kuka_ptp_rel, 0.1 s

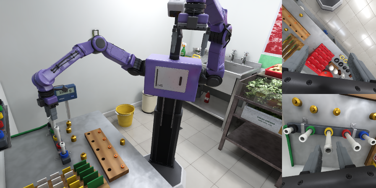R joints 139 37 -9 68 -2 -75 19, 524 -556 191, 0 0 -100, 35 94 0, 36. L joints 159 -5 30 45 57 -151 90, 459 75 581, 0 0 -100, 0 100 0, 94. Torso joints 813. Base. Camera 1106 76 704, -87 -23 -44, -28 96 4

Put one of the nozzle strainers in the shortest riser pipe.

R: PTP_REL {A1 1.61, A2 -0.56, A3 -0.46, A4 0.53, A5 0.41, A6 -1.20, A7 0.67}
R: GRIP(36.7)
L: PTP_REL {A1 0.22, A2 0.19, A3 -0.03, A4 0.39, A5 -0.30, A6 0.35, A7 -0.35}
